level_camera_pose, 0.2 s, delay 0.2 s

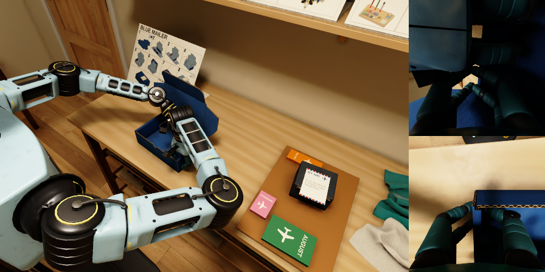R -61 713 553, 1 100 0, -77 0 64, 3, tips 18 -9 131, 19 11 131, -19 10 131, -19 -9 130. L -16 664 613, 68 57 -47, -47 82 32, 0, tips 19 -4 127, 19 -13 132, -19 -10 132, -19 -2 126. Base. Camera 743, 1 72 69, 100 -2 0
R485678388501600500423500564003t500500500i500500500m500500500r500500500 L496666403568557453453582532000t500500500i500500500m500500500r500500500 B500500500

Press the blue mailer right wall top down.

R485678388500600500423500564011t500495500i500505500m500505500r500495500 L496660404568557453453582532027t500526504i500488499m500486500r500527505
